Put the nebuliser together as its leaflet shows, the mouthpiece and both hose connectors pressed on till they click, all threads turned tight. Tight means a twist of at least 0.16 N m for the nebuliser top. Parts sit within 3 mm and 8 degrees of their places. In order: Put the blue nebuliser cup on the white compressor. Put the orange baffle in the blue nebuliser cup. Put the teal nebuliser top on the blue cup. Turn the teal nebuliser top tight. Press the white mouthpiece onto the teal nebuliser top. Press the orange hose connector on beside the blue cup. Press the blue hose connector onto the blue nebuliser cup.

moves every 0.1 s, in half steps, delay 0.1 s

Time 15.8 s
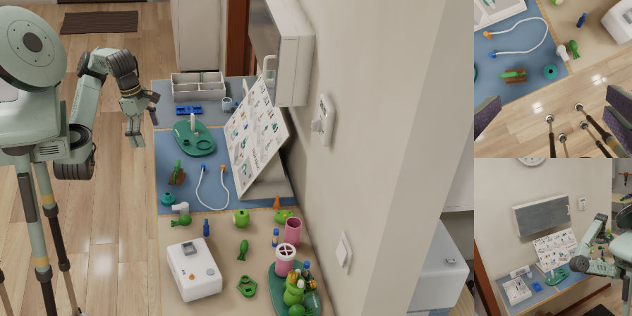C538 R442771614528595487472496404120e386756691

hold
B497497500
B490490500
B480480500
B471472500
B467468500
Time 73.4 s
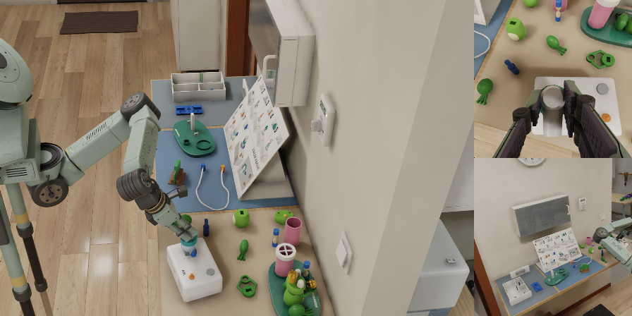C538 R477796540550584522540501408027e438750616

hold
hold
hold
hold
hold
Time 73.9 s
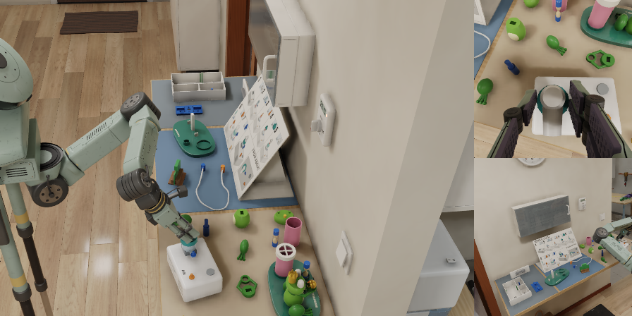C538 R477796540550584522540501408042e438750616

R498490498500500502500
R492468498500502502500
R488450506500508502500
R489444528498516504500
R498454556498528508500
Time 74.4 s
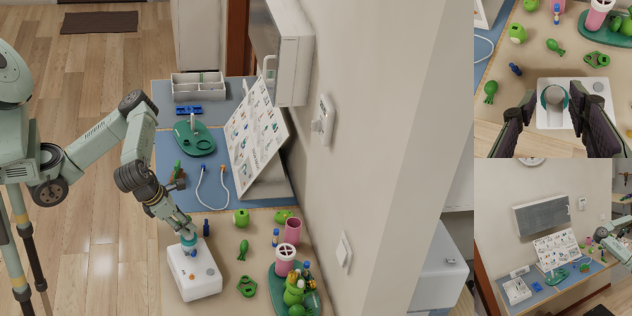C538 R476788540550584520536501407042e436748616

R511474584498542512500e472554605
R518494605497554516500e469584619
R523510615499560518500
R525522617501562518500e442574602
R525528615505562518500e433550583
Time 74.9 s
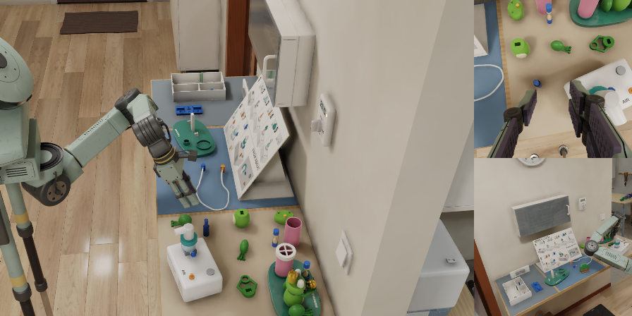C538 R479785566542591497491500400042e428763643

R525530615507562516500e439538564
R528532611507562516500e454536546
R527536613509562514500e459518532
R528538611511562514500e465498521
R527540615514562513500e474486511
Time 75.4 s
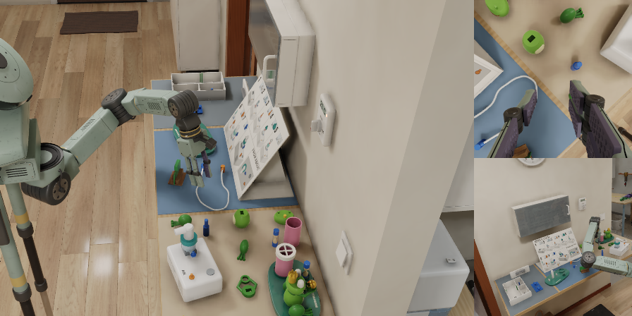C538 R486794597521596483438500421042e413774659

R527540613516562511500e490492504
R530542611516564509500e498490498
R530542609516562507500e504488494
R528542605518558505500
R526542599518556503500e510500494
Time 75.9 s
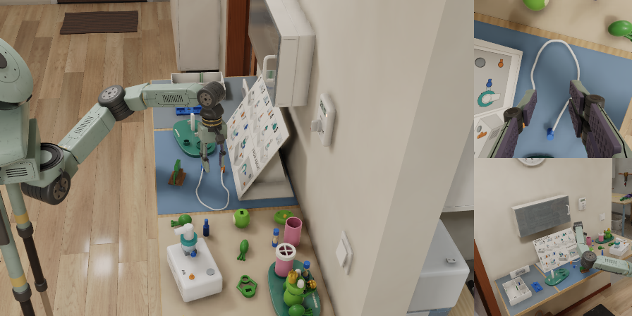C538 R494805627504599489405500468042e410772660

R524538587516548503500e506490492
R523532575514538501500e506494494
R519530565510530498500
R518528553506518498500
R512522539504510498500
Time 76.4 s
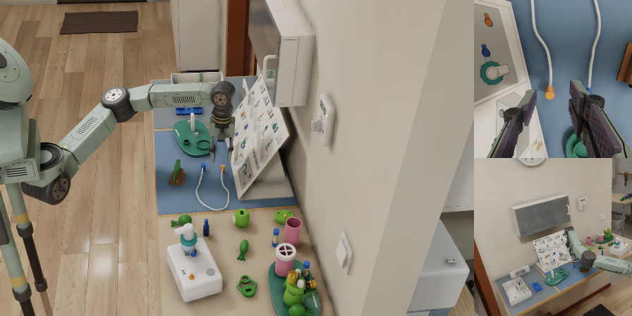C538 R499814649500600498400500504042e412773659

R507512518
hold
R500498498502500500500
hold
R500508498500500500486
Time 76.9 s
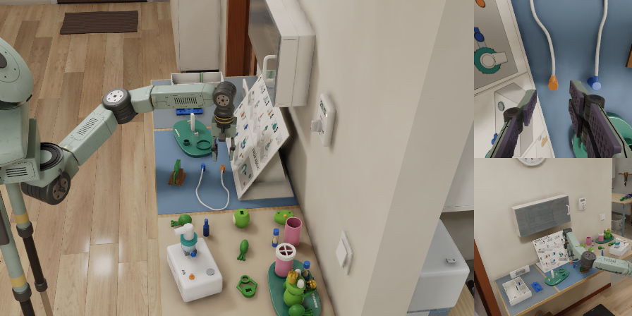C538 R500817652500600500400500507042e413774659

R500524498
R500538500
R500546500
R500544498
R500534498
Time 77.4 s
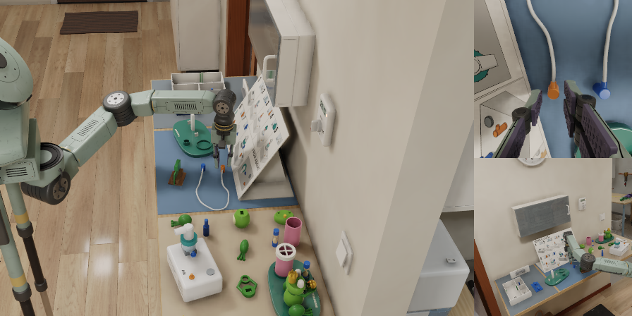C538 R500825652500600500400500507028e412778661

R500522500
R500512500
hold
hold
hold
R500498500500500500472
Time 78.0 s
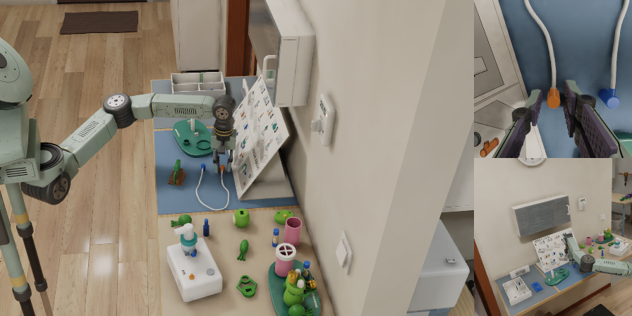C538 R500829652500600500400500507028e412780661

hold
R500500500
hold
hold
hold
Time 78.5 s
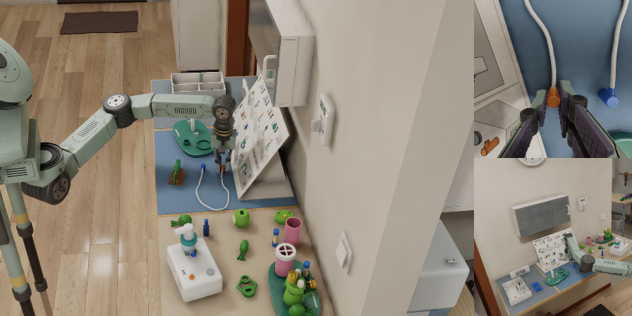C538 R500829652500600500400500507014e412780661

hold
hold
hold
hold
R500494500
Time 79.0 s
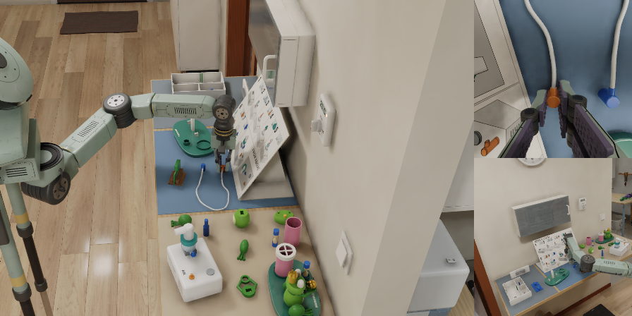C538 R501829652500600500400500507013e412780661

R500478498500498500500
R504456496500494500500
R506436492500492500500
R506418492502494500500
R504406492502496500500
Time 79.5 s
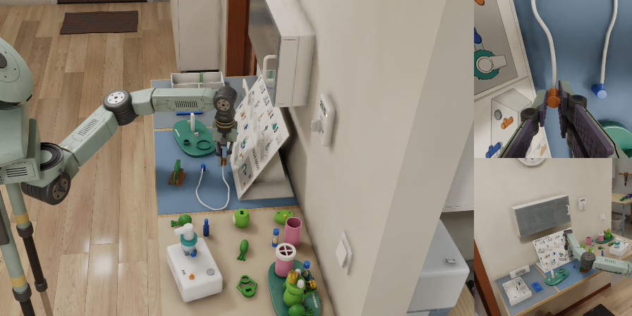C538 R501818651500600500400500503013e413776659

R502396492500498496500
R496396494501504486500
R490396498503514470500
R484398499508522454500
R478404501512528448500
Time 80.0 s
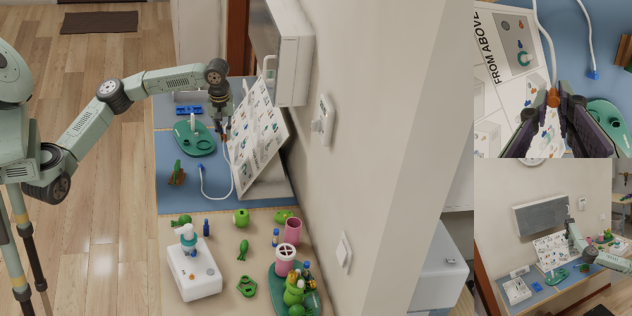C538 R501790650516599502402516509013e409763657

R476408501516534453500
R476412503520538459500
R478416501523540465500
R476416501529540467500
R474416499533540469500
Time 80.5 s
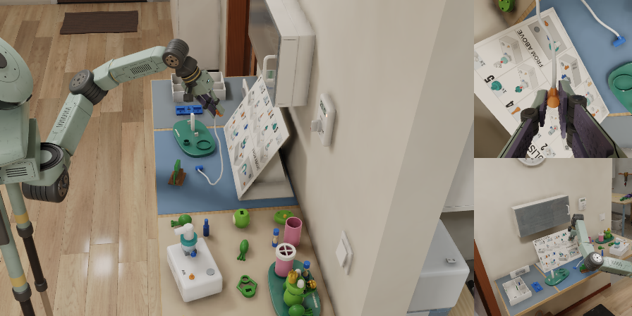C538 R494766650555583506424547545013e387761665

R474416499535540471500
R478420495535536477500
R478422493537532481500
R479426487535530483500
R477428485531526483500
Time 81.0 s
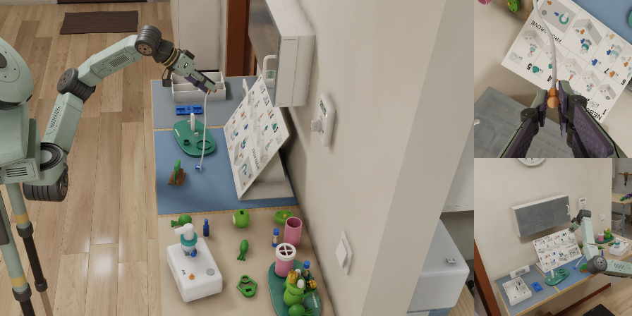C538 R487743648575565509457539581013e376761667

R479432481527522485500
R479438477523516485500
R481444475515512487500
R481448471508510488500
R483452467504506488500
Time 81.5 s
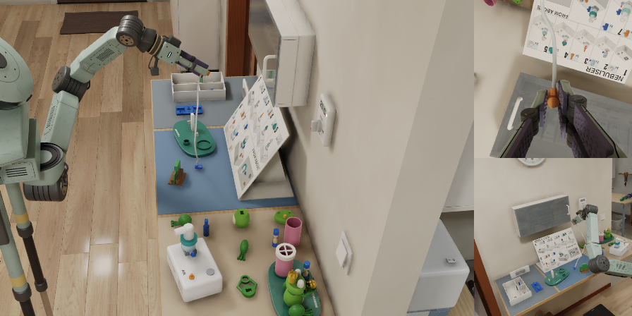C538 R481726643585553508476525594013e372758666

R483458465500502490500
R483460463494502490500
R486464461490500492500
R488464459486498493500
R490466458484498497500
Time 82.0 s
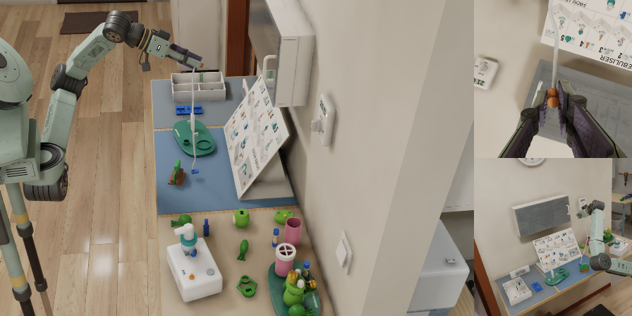C538 R477715633589545505480530593013e371754664

R492466458482498499500e523482487
R492468458480498499500e536490489
R492472454480498499500e544494490
R492474452478498499500e550496490
R492476446478498501500e545490486
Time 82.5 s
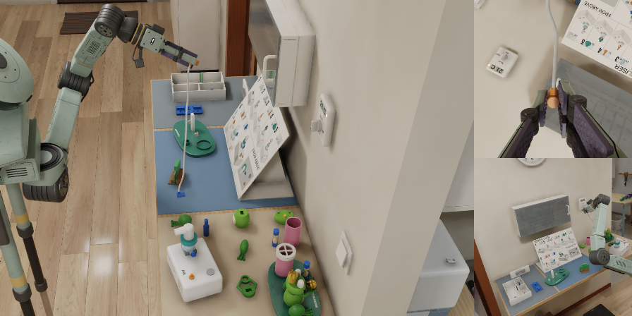C538 R475707621589545499478546586013e378750661

R492480444478500501500e527482483
R491484436480500501500e517480483
R491488434480502501500e527486485
R493496432480504501500e545498488
R493508436482504503500e540506492
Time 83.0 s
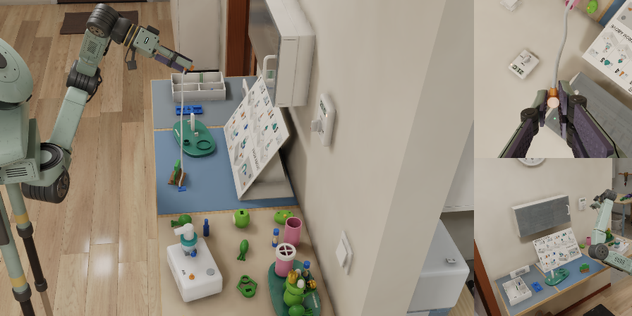C538 R472702604589545490478562575013e387746657

R493520438484504503500
R492530444486506501500
R492546450488506502500
R494560460492504506500
R495570466494504510500
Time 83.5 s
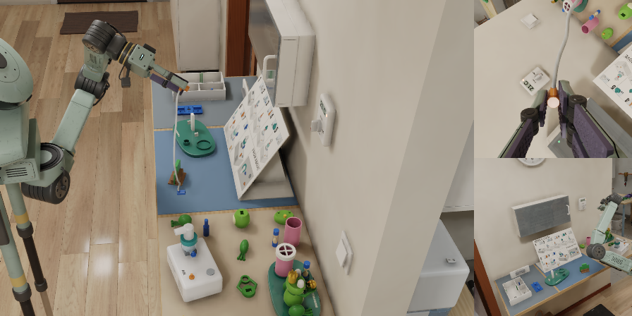C538 R470711589587544480479571567013e393749657

R495574474498504512500
R497572480499502516500
R499564486501502516500
R500548492502502512500
R500532496502502508500
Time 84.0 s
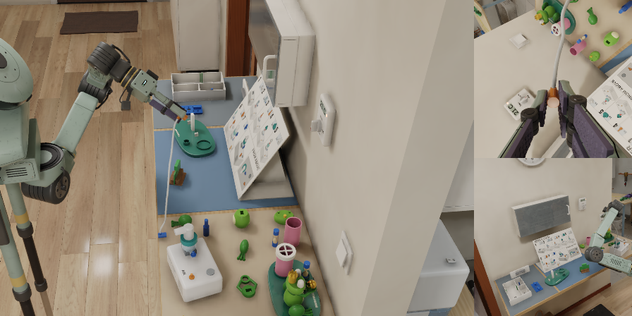C538 R470729583581554478472569567013e395755659

R500512500502500504500
R498502500
hold
hold
hold
R500478496496500496500e508498496
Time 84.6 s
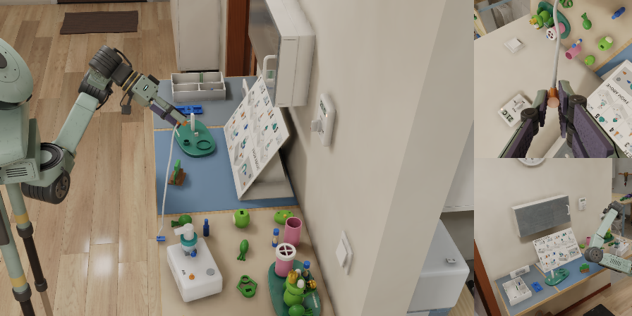C538 R470732582580556478470568567013e395755660

R500458492492500492500
R500452490492502490500
R498456490494502490500
R498466492496500492500
R498482494498500496500
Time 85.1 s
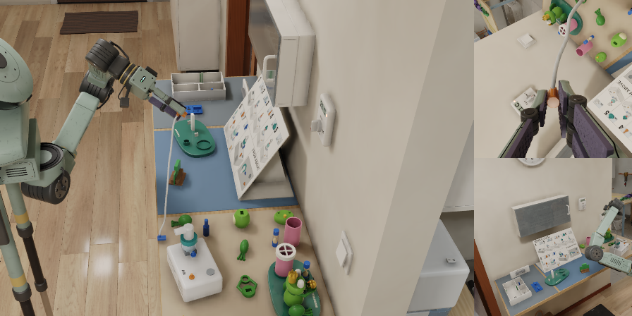C538 R469722581583550475476573564013e396753658

R498512496500500502500
R498544498502500510500
R500582498505500520500
R500602498507502526500
R500570500505500518500
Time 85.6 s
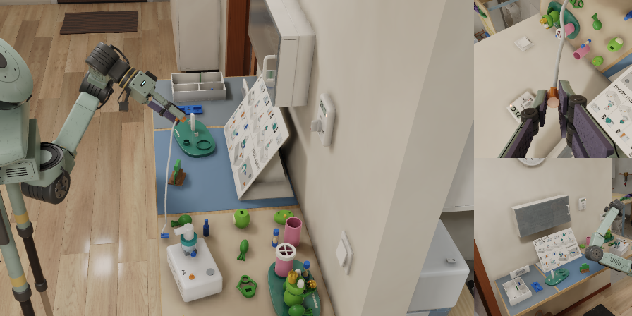C538 R469730579580555476471570565013e396755659

hold
R498502500
hold
hold
hold
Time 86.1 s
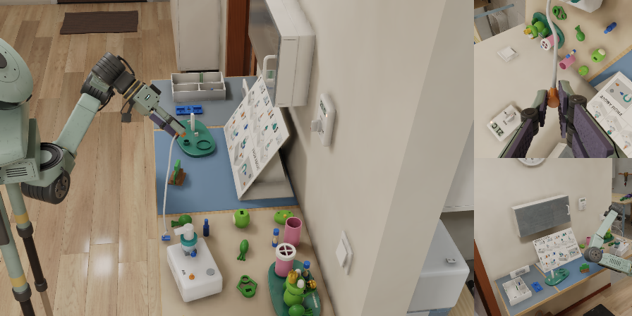C538 R469739579575562477466566567013e397756660

R500498500
R500494500
R500476500500504492500
R500452498501506486500
R502430498501504482500
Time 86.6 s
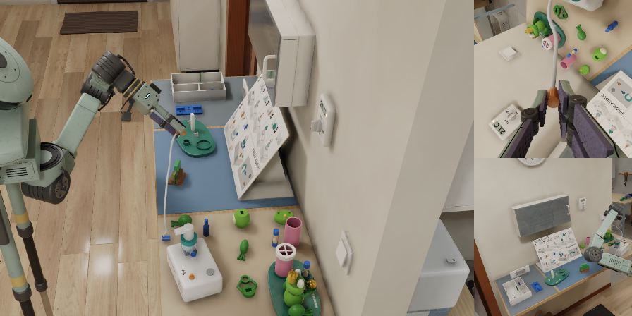C538 R469737579576560476468567567013e397756659

R502420498501504480500
R504424502497502480500e504488490
R510442506495498484500
R523474513502500492500
R533506517512504496500
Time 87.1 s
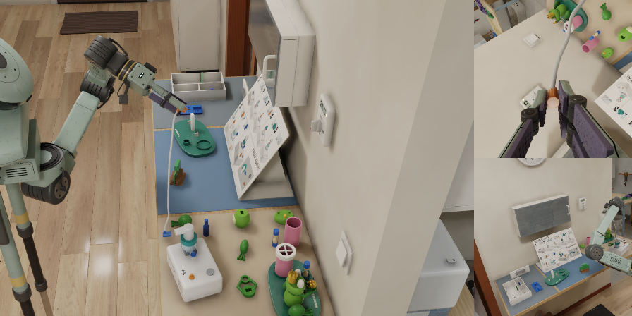C538 R470718580584547474481572567013e397752657

R531536515526510501500
R520558509536516503500
R504572502540522506500
R490576498536522509500
R486566497528518511500
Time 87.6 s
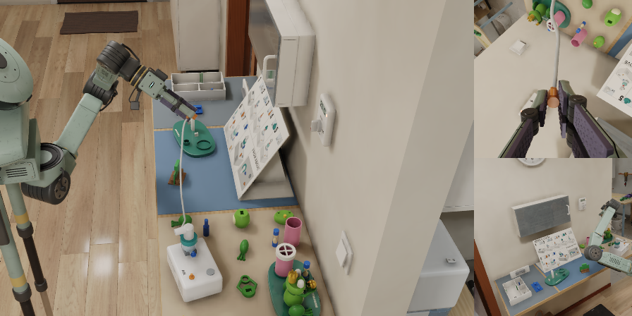C538 R476728582581554477489553584013e399756658

R486550497520512509500
R492526498512506506500
hold
R498500500
hold
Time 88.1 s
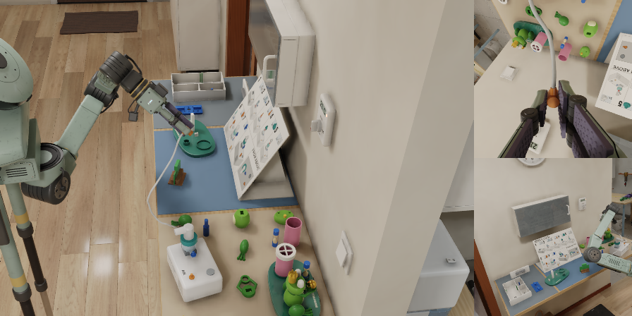C538 R474739582575562478495538592013e400758659

hold
hold
hold
hold
hold
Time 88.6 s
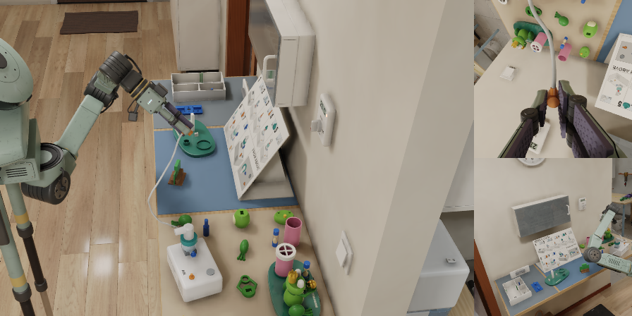C538 R473739582575562478495538592013e399758659

R500502498498500502500
R494522492492494508500
R487544483481484517500
R479562473473474525500
R473570465467468531500
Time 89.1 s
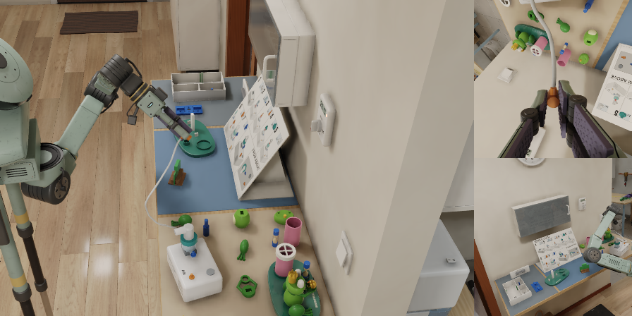C538 R472744580572565478488544589013e399759660

R470568459465464535500e510494492
R470560455464462537500e510486488
R472552453465458535500e525490483
R474548449467456535500e539494478
R476544445469456535500e551498470
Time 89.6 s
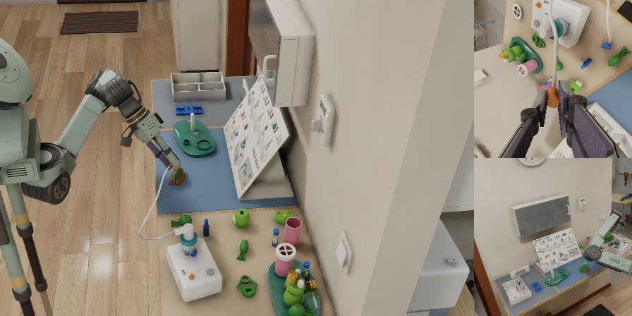C538 R465761569558578478445558560013e402756657

R478540441471454533500e557498464
R485538435473452531500e568502457
R491542426475450533500e578504445
R506550412479450535500e583500427
R518554407487454535500e590506412
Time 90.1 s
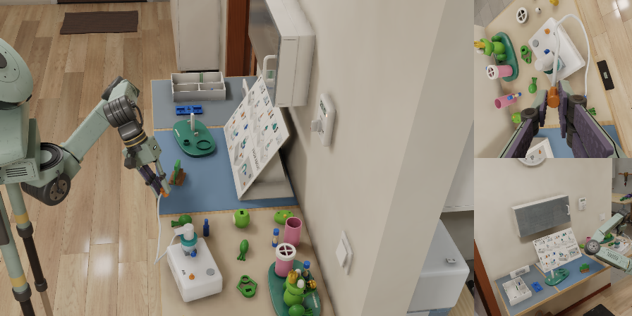C538 R460772552542588477412545513013e419756646

R530558401496458538500e586498393
R544562402506464538500e585506377
R554568410515470537500e581522369
R559572418519474533500e565526373
R561572434517478525500e544522392
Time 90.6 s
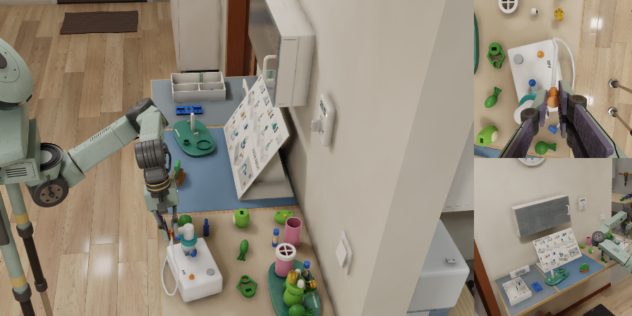C538 R469789526515598490403512478013e442758616

R554566452511480516500e531526419
R543554474504484508500
R535544487500488502500
R520524499500492498500
hold
